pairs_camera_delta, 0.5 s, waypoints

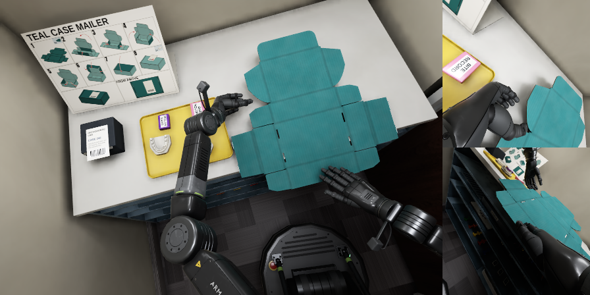R 398 163 846, 1 21 98, -66 -73 16, 30, tips 55 104 74, 27 144 97, 5 154 101, -17 145 97, -39 119 90. L 74 -160 859, 90 -25 35, 42 37 -83, 47, tips 15 -15 125, 21 -78 126, 4 -77 125, -12 -78 121, -27 -80 109. Base. Camera 1704, -10 -32 -94

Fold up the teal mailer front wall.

R: position x=+0 y=+0 z=+1 rotation rx=-0.2 ry=+0.2 rz=-0.1 grip=-2 thumb thumb_x=+0 thumb_y=-1 thumb_z=+1 index index_x=+0 index_y=+0 index_z=+0 middle middle_x=+0 middle_y=-4 middle_z=+4 ring ring_x=+0 ring_y=+0 ring_z=+0 little little_x=-1 little_y=+4 little_z=-5 | L: position x=+1 y=-1 z=+10 rotation rx=-2.9 ry=+5.9 rz=-2.8 grip=-3 thumb thumb_x=+0 thumb_y=-2 thumb_z=-1 index index_x=+0 index_y=+1 index_z=-1 middle middle_x=+0 middle_y=+0 middle_z=-1 ring ring_x=+0 ring_y=+2 ring_z=+0 little little_x=+0 little_y=+0 little_z=+0 | base forward=+0 left=+0 turn_left=+0.0
